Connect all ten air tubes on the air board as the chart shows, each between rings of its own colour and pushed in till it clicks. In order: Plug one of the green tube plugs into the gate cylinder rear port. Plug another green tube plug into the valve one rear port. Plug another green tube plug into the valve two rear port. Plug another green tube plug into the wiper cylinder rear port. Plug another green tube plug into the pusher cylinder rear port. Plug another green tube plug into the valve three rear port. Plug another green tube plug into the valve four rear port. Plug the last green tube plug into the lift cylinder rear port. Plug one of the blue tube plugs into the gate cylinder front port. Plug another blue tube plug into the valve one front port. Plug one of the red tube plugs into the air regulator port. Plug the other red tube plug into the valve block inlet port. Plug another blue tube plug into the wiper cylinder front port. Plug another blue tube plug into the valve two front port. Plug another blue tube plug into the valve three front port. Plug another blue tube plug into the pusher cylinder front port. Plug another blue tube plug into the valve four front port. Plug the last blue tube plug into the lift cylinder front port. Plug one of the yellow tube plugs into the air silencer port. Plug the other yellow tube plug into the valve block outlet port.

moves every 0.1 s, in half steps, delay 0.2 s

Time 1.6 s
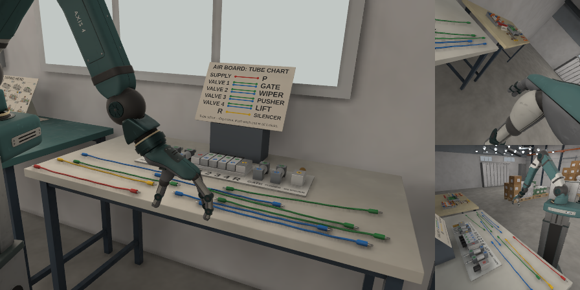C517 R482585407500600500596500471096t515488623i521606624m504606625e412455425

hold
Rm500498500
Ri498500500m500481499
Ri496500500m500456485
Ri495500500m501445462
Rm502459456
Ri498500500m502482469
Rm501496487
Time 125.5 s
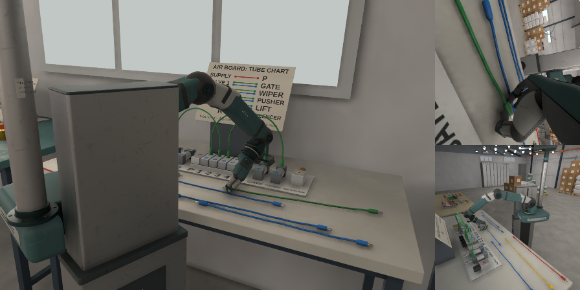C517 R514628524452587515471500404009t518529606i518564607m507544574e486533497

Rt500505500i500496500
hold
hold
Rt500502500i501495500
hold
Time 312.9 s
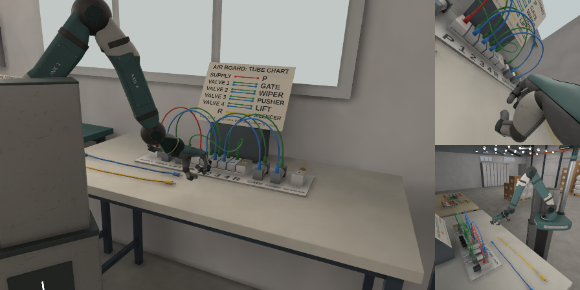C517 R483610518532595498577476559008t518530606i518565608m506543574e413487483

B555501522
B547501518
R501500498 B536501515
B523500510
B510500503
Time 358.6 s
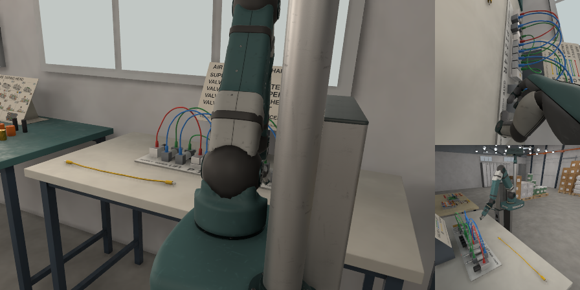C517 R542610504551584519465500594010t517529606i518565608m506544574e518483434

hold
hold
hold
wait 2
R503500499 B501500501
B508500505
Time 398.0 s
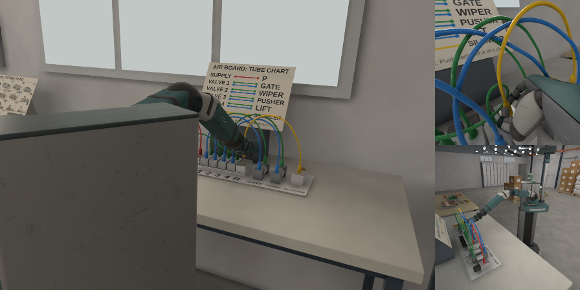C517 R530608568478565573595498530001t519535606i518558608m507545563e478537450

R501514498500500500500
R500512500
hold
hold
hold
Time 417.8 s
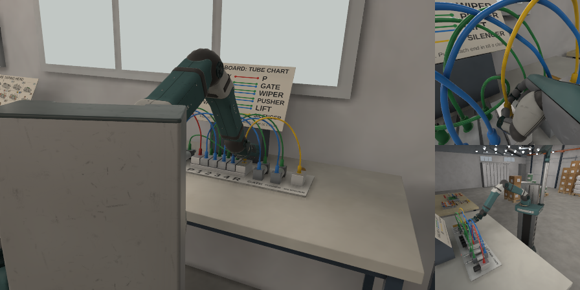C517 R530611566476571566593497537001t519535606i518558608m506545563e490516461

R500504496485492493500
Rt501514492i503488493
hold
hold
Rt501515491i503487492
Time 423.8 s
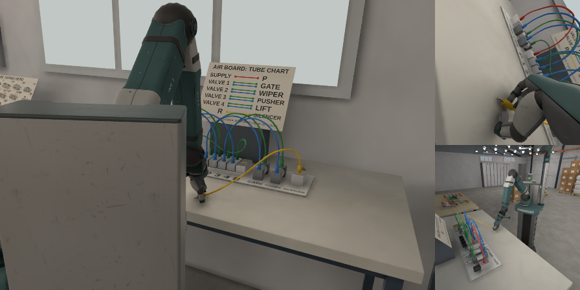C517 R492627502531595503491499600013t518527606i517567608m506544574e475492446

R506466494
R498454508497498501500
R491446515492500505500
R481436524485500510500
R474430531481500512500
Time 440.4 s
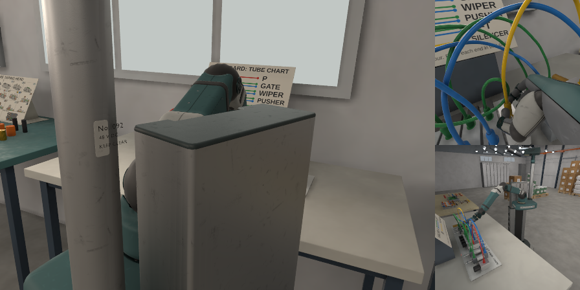C517 R530611567466564569590501543001t518535606i520557608m507545562e501525450

Ri500490495
R497504501501498498500t501512494i501488493
Rt501514493i502487492
Rt502515492i503485491
R497504501t502517491i503484489
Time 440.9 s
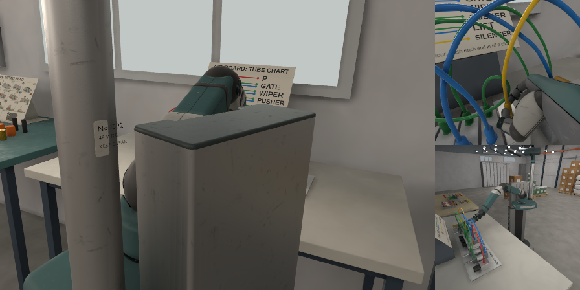C517 R530611567467565569589496546001t518534606i519557608m507545563e501526450

Rt502518490i502483489
hold
R498510499
R498516499
R498520499
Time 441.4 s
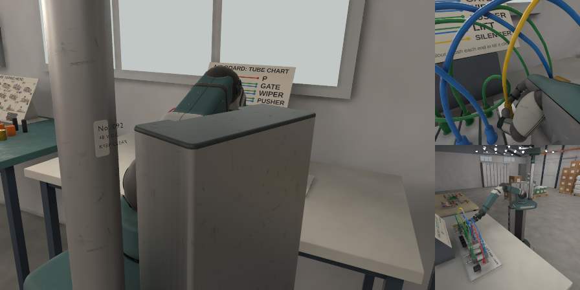C517 R530611567467564569589496546001t518535606i518557608m507545563e501526450

R498522499
R498526499
R497528498
R497524498
hold
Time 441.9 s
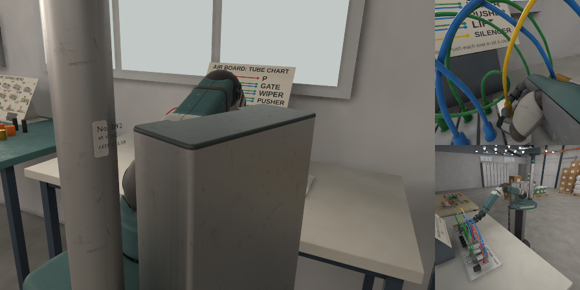C517 R530614567467564569589496546001t519535605i518557608m507545563e501528451

R497514498
R497508498
R497500498497500501500
R498494499
R498494499t501517491i504482487
Rt501516492i504483489
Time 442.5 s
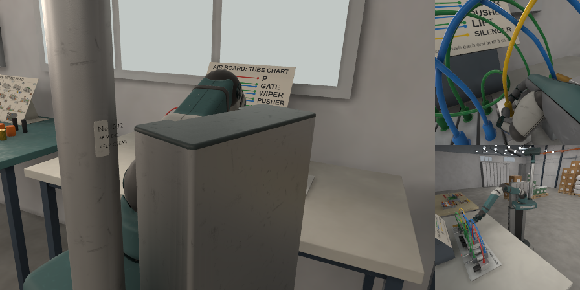C517 R530613567467565568589497546001t518535605i518557608m507545563e501527451

Ri504483488
Rt502517491i504482488
Rt501514493i503485490
R498498499t500506498i501494497
R498500499t500499500i500501500
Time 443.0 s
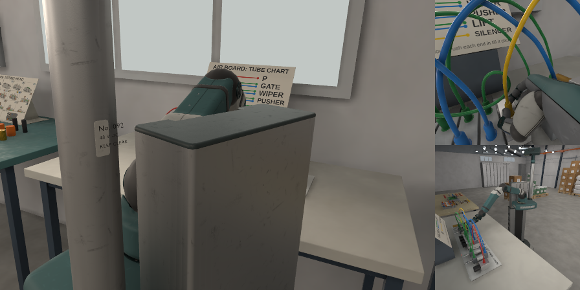C517 R530613567467565569589497546001t517535606i519557608m507545563e501527451

R500502500t500497500i499503500
R498502499t500495500i499504500
R496500488t500493501i499506499m500499505
R493494477t501496501i500506499m500499506
R489482468t501500500i500504498m500500506
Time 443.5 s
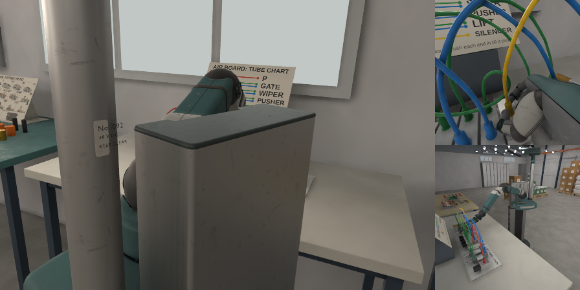C517 R529613566467565569589497546009t517530606i518563609m507544564e501526450

R488468462m500500506
R483462455i500497498m500500505
R479462445i500496499
R474462431i500497500m500500502
R469460416i500498501
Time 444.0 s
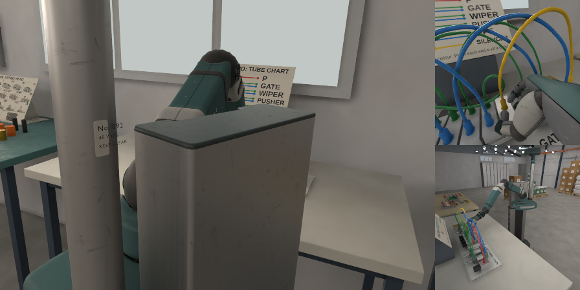C517 R525605555467565569589496546010t518529606i517566607m507544573e499513444

R470454398
R475452387498502499500
R480464378
R479486375500504500500
R479516375499504502500
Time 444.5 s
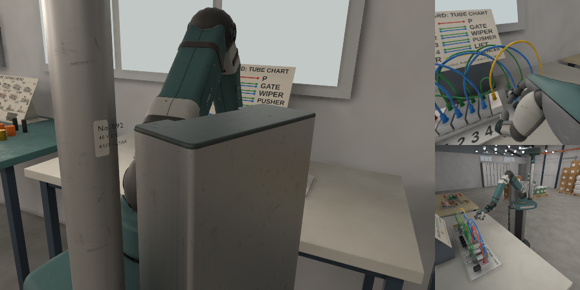C517 R518594523469565569590496544009t518530606i517565608m507544574e494492427

R481540381499504502500
R481544400499504502500
R484536422
R492522455500502500500
R498508485
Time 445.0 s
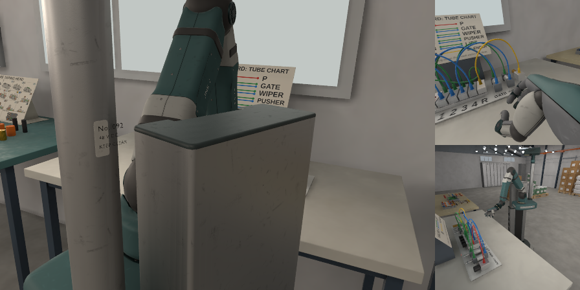C517 R514602497471565570591496541009t518530606i517565608m507544574e494488420

hold
hold
hold
R500500500
hold
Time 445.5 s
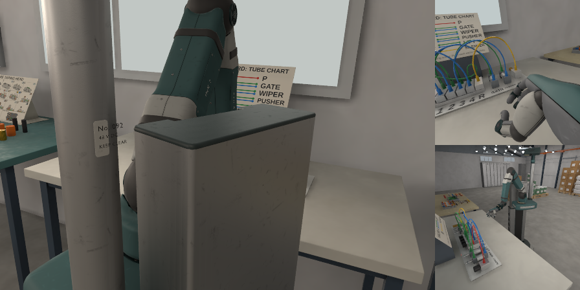C517 R514603495471565571591496541009t518530606i517565608m507544574e494488421

hold
hold
hold
hold
hold
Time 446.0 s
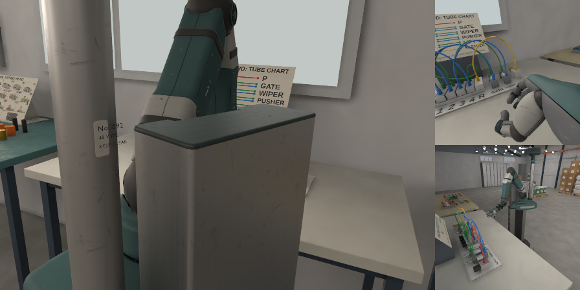C517 R514603495471565571591496541009t518530606i517565608m507544574e494488421

done
